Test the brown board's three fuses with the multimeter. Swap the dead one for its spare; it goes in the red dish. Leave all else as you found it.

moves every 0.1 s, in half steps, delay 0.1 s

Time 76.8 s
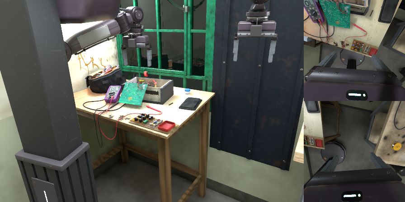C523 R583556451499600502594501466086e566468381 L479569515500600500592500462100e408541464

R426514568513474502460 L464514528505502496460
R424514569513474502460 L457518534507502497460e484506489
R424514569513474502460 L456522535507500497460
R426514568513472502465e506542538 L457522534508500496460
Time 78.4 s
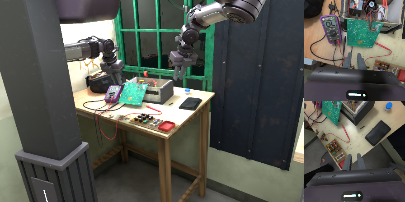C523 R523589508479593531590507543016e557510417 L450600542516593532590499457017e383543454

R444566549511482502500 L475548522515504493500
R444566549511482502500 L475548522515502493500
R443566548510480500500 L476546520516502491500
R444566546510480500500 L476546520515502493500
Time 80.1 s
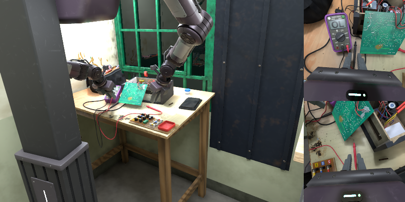C523 R496621531465587536572500570016e533523442 L440621552527582551588500453017e378543454

hold
hold
R501512498 L501514498
R502528497 L501532498
R502540497 L504540498
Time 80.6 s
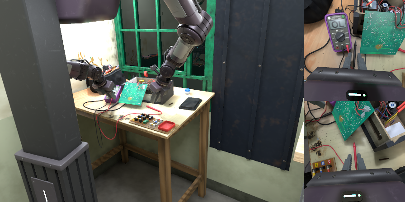C523 R496623531465587536572500570016e531524443 L441624551527582550588500453017e379543455

R503544499 L504542498500498500500
R501532498 L502532497
R501516498 L499518497
hold
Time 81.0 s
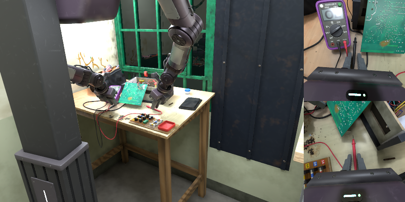C523 R497632531465587536572500570016e525525447 L441632552527582551589500454017e382543457

R499500497 L499500497
hold
hold
R499496497501500498483 L498500499500500500483
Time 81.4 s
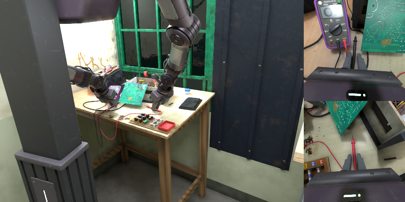C523 R497632531465587536572500570016e525525447 L441632551527582551589500454017e382543457

hold
R501498496500500500500
R499498497
L500498500
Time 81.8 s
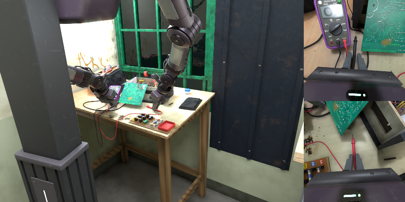C523 R497632531465587536572500570008e525525447 L441632551527582551589500454010e382543457

hold
R499496497 L501494498
R504486491 L499480494
R510472485 L494464488
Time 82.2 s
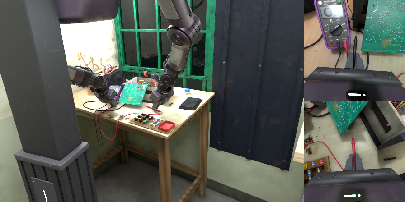C523 R497632531465587536572500570007e527525445 L441632551527582551589500454008e381543457

R516446480 L485442473
R517422475 L477426455
R511412466497498498500 L475428434499502502500
R503416456493496493500 L481440419496504502500
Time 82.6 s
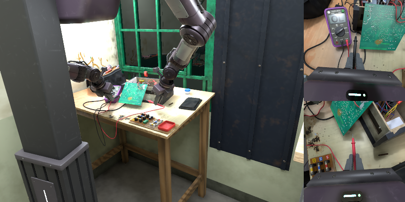C523 R501619526466587536572500570007e540522435 L438618544526582550589500454008e371541445

R494424445489494488500 L502460409490508508500
R486434432484492484500e535472485 L528476403484514513500
R482448420480492479500 L545486402479518517500
R482462413477490477500 L551492401478518519500
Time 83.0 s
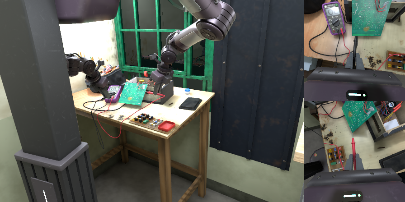C523 R499602513474593526569499573007e549517429 L440610524524588540584502446008e367539438

R480484406477490477500 L552492403478518519500
R479506403477490474500 L552492403476520517500
R479526408478490475500 L553490405477518516500
R481538422480490479500 L550492406477518516500
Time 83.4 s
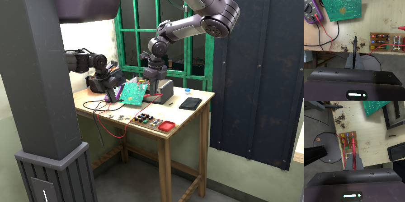C523 R496601492491599509563499578007e547518430 L452608502516597521576502434008e370540441

R487548448487494487500 L544502414480516515500
R493550475495498494500 L536514433485512511500
R497542491 L520526463491508506500
R498530496 L507530486
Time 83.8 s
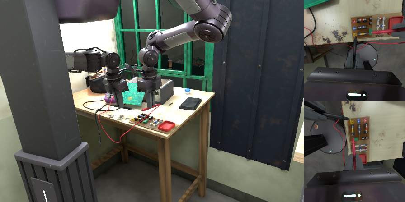C523 R494611483500600500560500580007e543522430 L462610486507600507568500427008e377542444

R498516499 L499520497
hold
R498500499
hold
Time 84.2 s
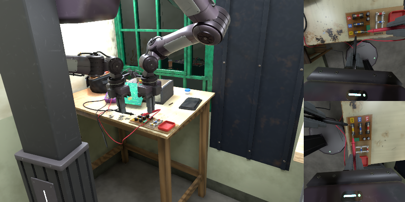C523 R494614483500600501560500580007e543522430 L462614485507600506567500426008e378542443

hold
R498498499
hold
hold
